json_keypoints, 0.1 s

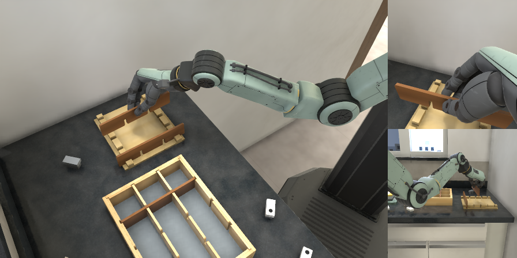R 505 -663 996, 47 -23 -85, -34 -94 7, 1, tips 19 46 149, 31 65 150, 8 66 150, -13 50 70. Camera 919 -172 1697, -50 -36 -79, -59 81 1
{"arm": {"points": [448.1, -634.6, 1097.8, 508.2, -653.1, 995.1, 501.2, -672.3, 996.4], "thumb": [19.3, 46.0, 148.6], "index": [31.0, 65.3, 150.1], "middle": [7.8, 65.8, 149.9], "ring": [-13.4, 49.7, 69.8]}}

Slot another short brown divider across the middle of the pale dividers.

{"arm": {"points": [476.2, -592.7, 1102.0, 535.7, -610.9, 998.8, 528.4, -630.1, 1000.1], "thumb": [21.5, 65.7, 141.6], "index": [28.8, 55.6, 146.7], "middle": [7.1, 56.9, 145.7], "ring": [-13.4, 50.3, 68.2]}}
